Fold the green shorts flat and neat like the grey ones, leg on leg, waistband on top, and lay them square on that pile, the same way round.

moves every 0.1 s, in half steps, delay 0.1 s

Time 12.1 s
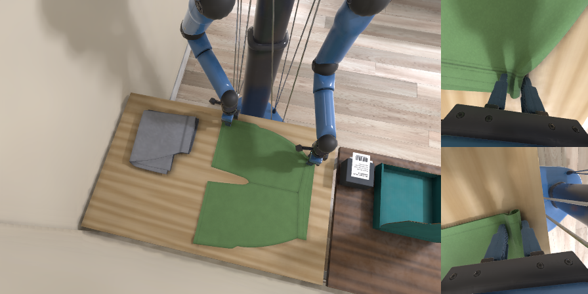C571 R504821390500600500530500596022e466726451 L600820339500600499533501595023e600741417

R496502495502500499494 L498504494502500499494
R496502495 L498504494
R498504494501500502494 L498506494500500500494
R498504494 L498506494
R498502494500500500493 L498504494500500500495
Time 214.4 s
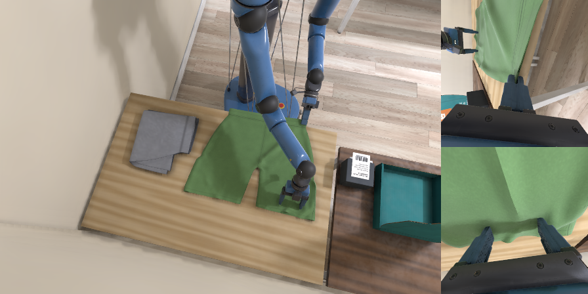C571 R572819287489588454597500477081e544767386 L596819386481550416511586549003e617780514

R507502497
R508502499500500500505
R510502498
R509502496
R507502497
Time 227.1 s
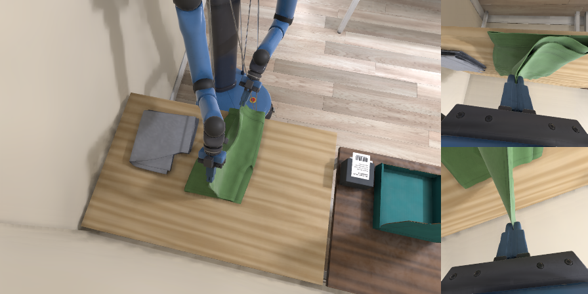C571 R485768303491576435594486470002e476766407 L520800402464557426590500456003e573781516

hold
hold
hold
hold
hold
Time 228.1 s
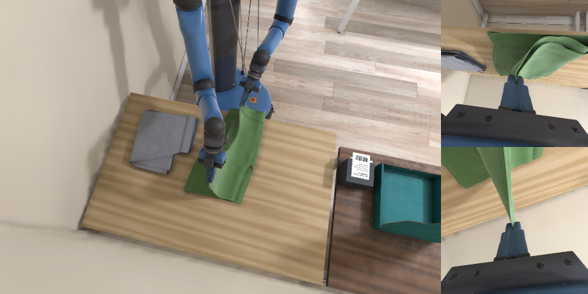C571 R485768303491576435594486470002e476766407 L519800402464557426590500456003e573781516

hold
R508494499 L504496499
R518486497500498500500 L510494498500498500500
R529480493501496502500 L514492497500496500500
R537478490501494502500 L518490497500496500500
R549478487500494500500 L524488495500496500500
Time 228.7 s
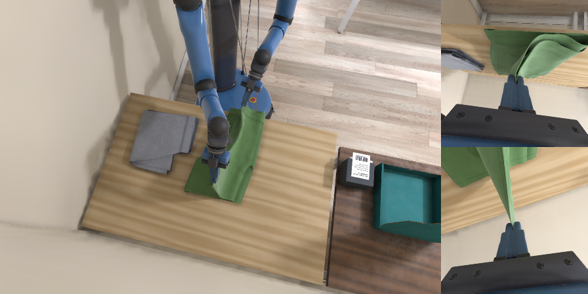C571 R490765302491576435595487472002e478765405 L522799401466557426591500458003e573781517

R555482487500494500500 L528486493500496500500
R559488485500496500500 L527484492500494500500
R559494485500496500500 L525484492500494500500
R554496485499496498500 L523488493500496500500
R547496488 L519490495500496500500
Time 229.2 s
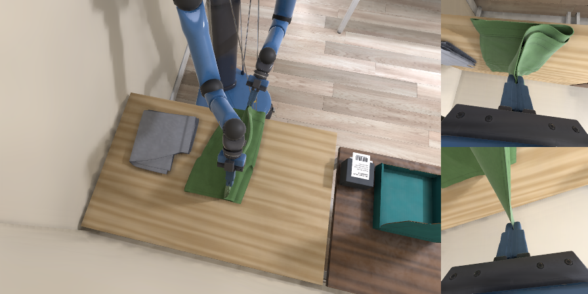C571 R505762298494576435596487476002e485759401 L529795399469557424593500462003e571781517

R536498492499498498500 L516490496
R526498494 L512492497499498498500
R514498497 L506496500
hold
hold
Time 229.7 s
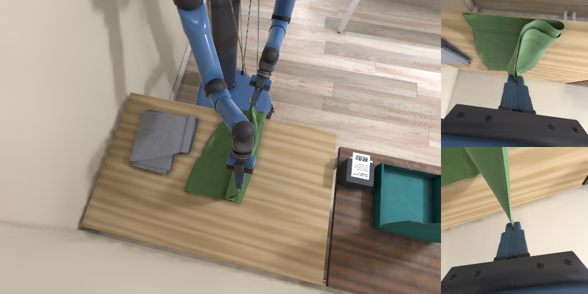C571 R512762296496576435596486477002e489756399 L532793398471557423593500464003e570781517

hold
hold
hold
hold
hold
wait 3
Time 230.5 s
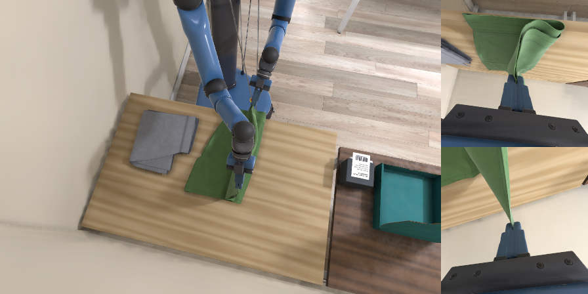C571 R512762296496576435596486477002e489756399 L532793398471557423593500464003e571781517

R504492499 L502496499
R508486499 L506492500500498500500
R512480497498500501500 L512490497
R516474498 L516488496500498500500
R520470496498500501500 L517484495
R522468496496500501500 L517482495500498500500
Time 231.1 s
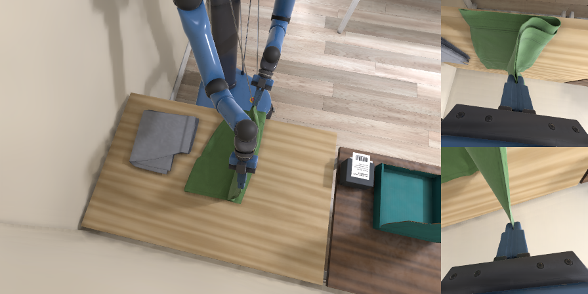C571 R515758295496575434596486478002e491754397 L534791397472557423594500465003e570781517

R522468496 L517482495500496500500
R518472497497500499500 L515486494
R514478499 L511488496
R510484498498500501500 L507492497500498500500
L504496499
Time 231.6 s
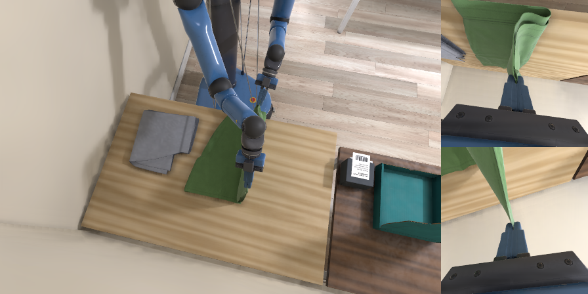C571 R520750294495574433596486478002e494750395 L539787396473557422594500467003e568782515

R500496500
hold
hold
hold
hold
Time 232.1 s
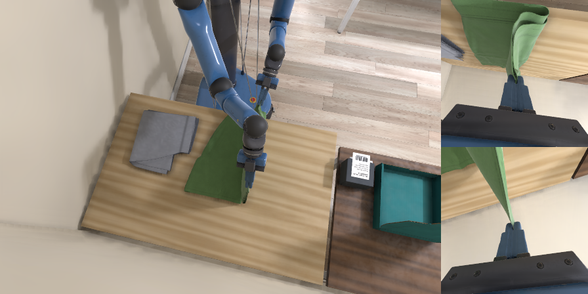C571 R521749294495574433597486478002e495749395 L539787396474557422595500468003e568782515

hold
hold
hold
hold
hold
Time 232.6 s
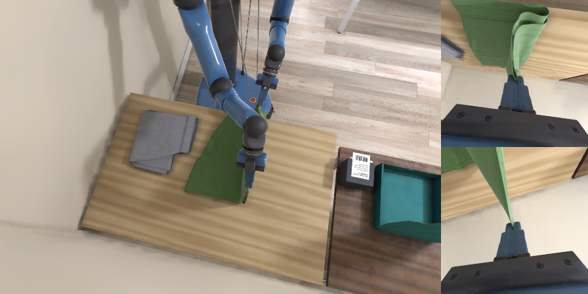C571 R521749294495574433597486478002e495749395 L539787396474557422595500468003e568782515

hold
hold
hold
R494506502499500498500 L496502501500502496500
R486514503501500497500 L493506503499506492500
R476524505500500496500 L488510503497508488500
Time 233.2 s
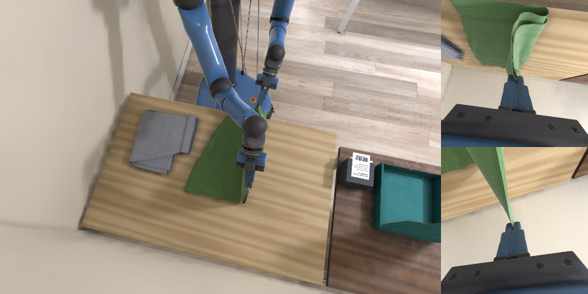C571 R520750294495574432596486478002e495750395 L539787396474557422594499467003e568782515

R470530505500500496500 L484514504496510484500
R464536508502500493500 L483518505495512483500
R462540508502500493500 L481518505495512483500
R461544509502498493500 L481518505495512483500
R458542508502498493500 L481518505496514480500
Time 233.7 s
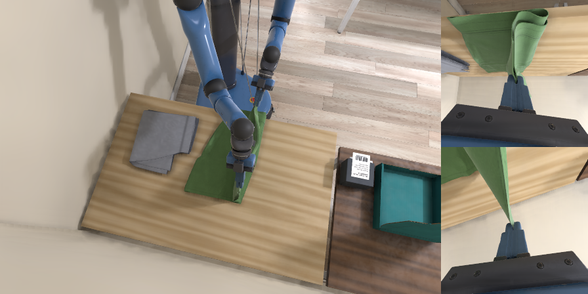C571 R512759296499575433596481478002e488757399 L534791397474558423590484458003e570782515

R458542508503500490500 L480518504496514478500
R461542509502500488500 L480518504496514478500
R459542510502498488500 L483518505496514478500
R458540508503498490500 L483518505496514478500
R458540508503498490500 L483518505496514478500
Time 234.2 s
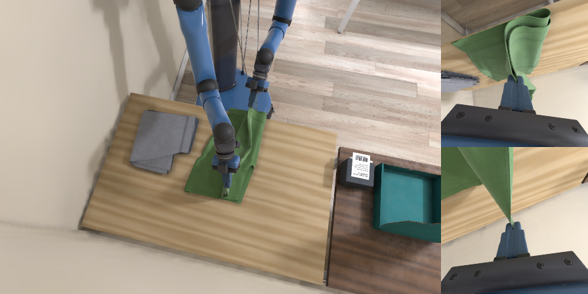C571 R500771298507576435594473479002e479764405 L529797398476560424578465448003e571782515

R460542507502498488500 L482518503498514479500
R461542509502498488500 L482516503498514477500
R461540509502498488500 L483516505497516475500
R460538507502498488500 L483520507499518477500
R458540508502498488500 L481520505499518477500
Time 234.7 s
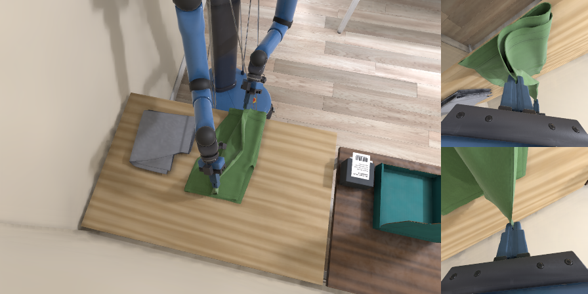C571 R489783300516576437591464480002e471769411 L524802398479562425561448440003e572782512

R459540510501498487500 L482518503499518475500
R459542510501498487500 L482518503499518475500
R458540508501500487500 L481518505499518475500
R461542509502498488500 L481518505499518475500
R461540509502498488500 L483518505497518475500
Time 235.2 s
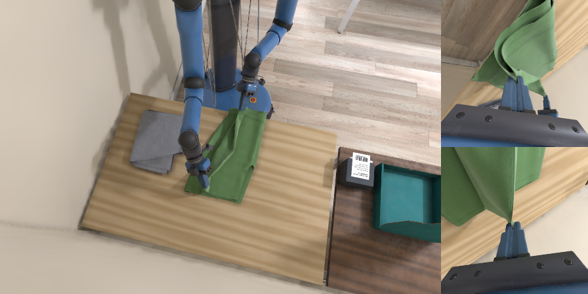C571 R478794303526574438586453480002e464772416 L519807400482566427536436432003e572783509

R460540507502498488500 L483518505498518479500
R460540507501498491500 L483516505499518481500
R459540510501498491500 L483518505498520479500
R459540510501498491500 L483518505498520479500
R460540507503498490500 L483518505499518481500
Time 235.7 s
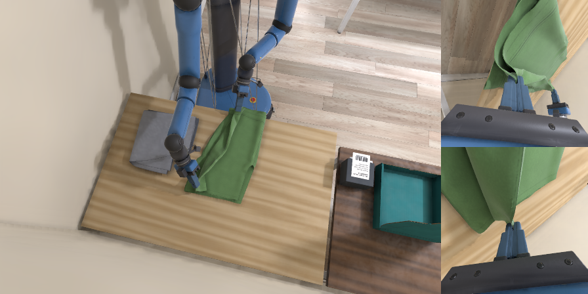C571 R466806305535572440581445481002e458774419 L514812401483568429509429430003e571783506

R464536506503498490500 L484516504500516483500
R468530506502498493500 L486514503500514485500
R476524505500498496500 L490510502499512487500
R483518505500498496500 L492506501499510492500
R491510504 L496504501
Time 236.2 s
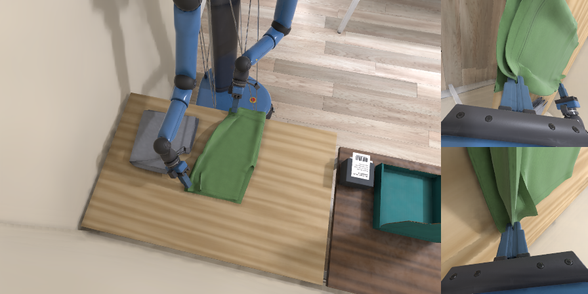C571 R457815307542570442577439482002e454773418 L510816402484571431487429431003e570783504

hold
L500500500499500498500
hold
hold
hold
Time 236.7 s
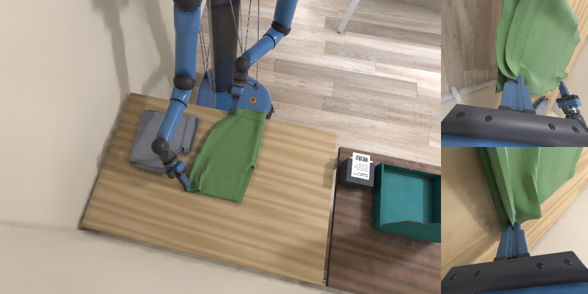C571 R456816307543570442577438482002e453773418 L510817402484571431484429431003e570783504

hold
R512486497499502503500 L506492500501498502500
R524474495498502505500 L513486499500494506500
R536462492499502509500 L520480496501492508500
R546452491499502509500 L526474494500490511500
R555442487498502512500 L532470494499488513500
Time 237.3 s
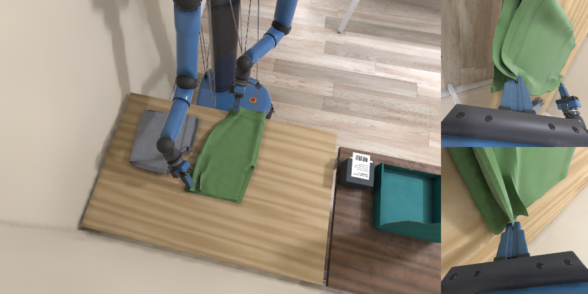C571 R462810306538571441580442482002e455773419 L513813401484570431491429430003e570783505

R561436487497504514500 L534466493499486513500
R564434488497504514500 L534464493499486513500
R566434487497502514500 L536466492500486515500
R565434485497502514500 L538466492501486514500
R566434487496504512500 L538466492501486513500
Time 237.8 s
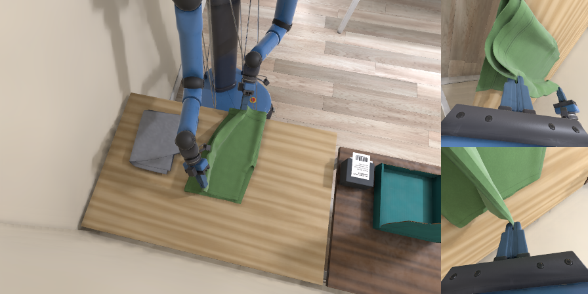C571 R479792302527574438586453481002e463772416 L522804399483568428510429431003e571783508

R564434488498504512500 L538466492499486513500
R563430486498502512500 L538464492500488515500
R564428488497500510500 L536464492500488515500
R562430488495502510500 L536466492500488515500
R562430488495502510500 L536466492500488515500
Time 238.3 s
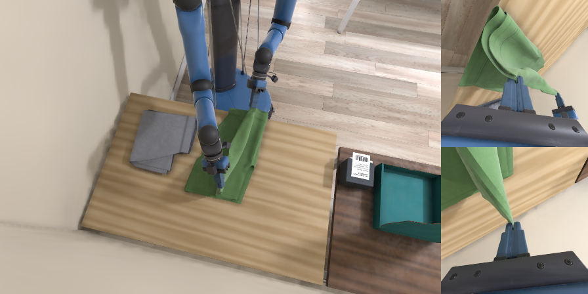C571 R497773299517575436590462480002e473767407 L532795397483565426528431433003e570782511

R564432488497502510500 L538466492499486513500
R570438486498502512500 L542468492500486515500
R576446485496502512500 L546472491498486518500
R581460483495502510500 L551478488498486518500
R588476483497502508500 L557486486500486517500
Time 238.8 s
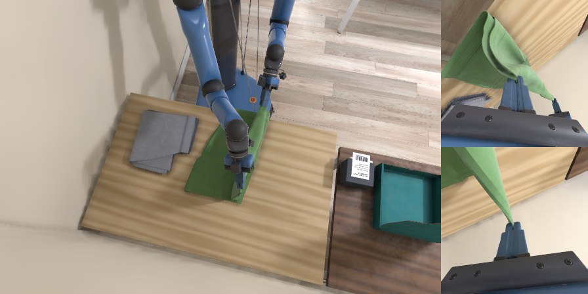C571 R516757294508574433593471479002e486756398 L544786394482562423547437438003e568782511

R591484481496500506500 L559490487500486517500
R591488479498500505500 L559492487501488514500
R581492483497500503500 L553492488501490513500
R571494485497500503500 L548496490500490511500
R556496489 L538498492499492509500
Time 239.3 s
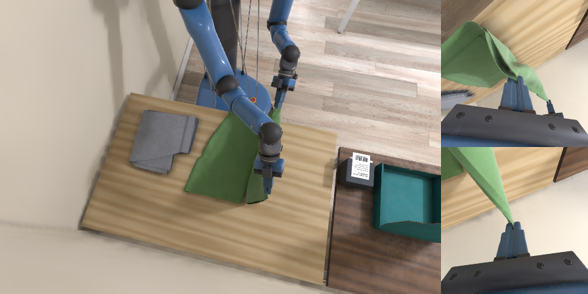C571 R540754289503573431594475478002e501744393 L560784391482560422562445444003e564783509

R540496493498500501500 L528498493500494506500
R520500496 L516498498
L504498500501498502500
hold
hold
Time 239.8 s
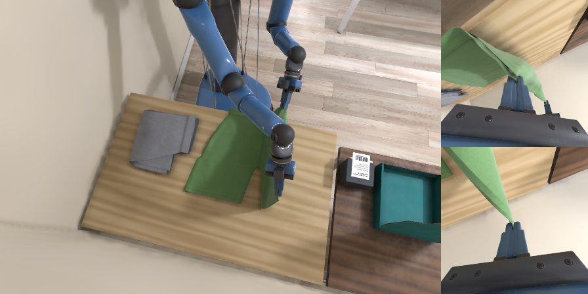C571 R548753287503572431595476479002e506738392 L565784389482559421566448446003e564783507

hold
hold
hold
hold
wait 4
R488496503 L494500502
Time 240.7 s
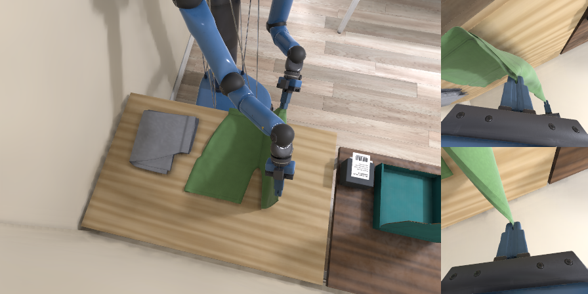C571 R547753288503572431595476479002e506738392 L565784389482559421566448446003e564783507

R476494505 L490500502
R464494508 L484498504499502498500
R452494510 L479500506
R444494511 L475502508
R438494512 L471502507499502498500
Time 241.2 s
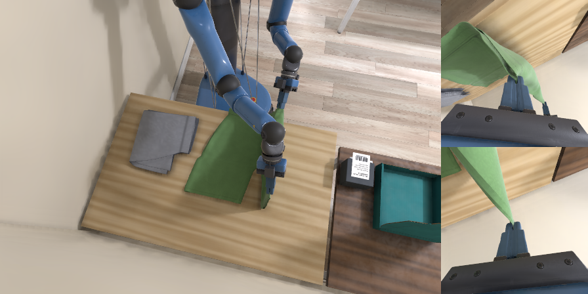C571 R538752289503572431595475479002e502743393 L561784390482559421565447446003e564783508

R436496512 L467504509
R436498512 L464508508499502498500
R440508511501500497500 L461514509500506494500
R445520509502500495500 L457520511500508489500
R455538507503500492500 L461524509501510487500
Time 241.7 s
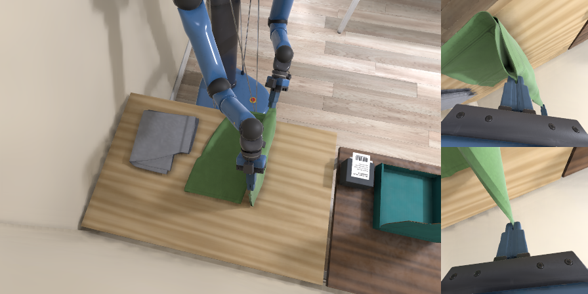C571 R521753293504572431594474479002e493751396 L551787392482559422561444444003e566782512

R464550506503500490500 L464528508501510487500
R465554505503498490500 L466530507501510487500
R464550506503498490500 L468530506500512485500
R461550509503498490500 L471530507501512487500
R461550509501498491500 L472528507499510487500
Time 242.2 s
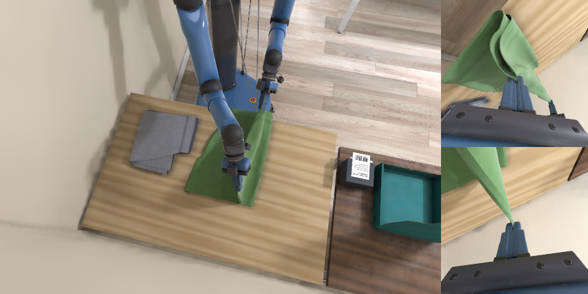C571 R511767294512574433592466479002e484760401 L541795394482562424547437438003e568782513

R461548509502498493500 L472526507499510487500
R460548507503498492500 L472526507500510489500
R460548507503498492500 L474526506500510489500
R458548508503498490500 L474524506499510487500
R457548511503498490500 L474522506501510487500
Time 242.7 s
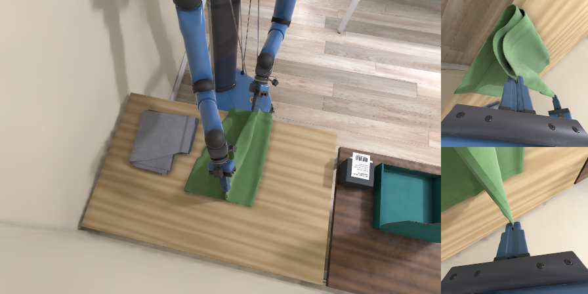C571 R500780297519574435589460480002e475766407 L534803396483564425534433434003e570782513

R456546509503498490500 L474518506501512487500
R456544509501498491500 L477518507499512487500
R454544509501498491500 L477518507499512487500
R454542509501500491500 L477518507501512487500
R454542509503498490500 L476516505501512487500
